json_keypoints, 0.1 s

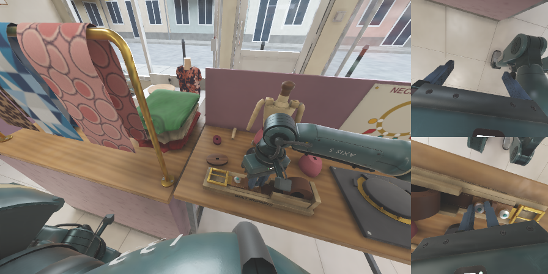R 379 -73 827, -1 0 -100, -48 88 0, 24. L 105 340 607, -1 0 -100, -1 -100 0, 110. Base. Camera 111 22 1220, 73 19 -65, 26 -97 0
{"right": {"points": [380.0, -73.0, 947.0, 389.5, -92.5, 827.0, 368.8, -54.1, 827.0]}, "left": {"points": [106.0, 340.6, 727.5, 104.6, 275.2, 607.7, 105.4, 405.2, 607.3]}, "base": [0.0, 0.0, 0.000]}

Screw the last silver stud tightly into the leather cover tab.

{"right": {"points": [378.8, -72.2, 947.1, 378.8, -83.1, 827.2, 379.1, -63.1, 827.0]}, "left": {"points": [105.9, 340.7, 727.4, 104.4, 275.3, 607.6, 105.2, 405.3, 607.2]}}
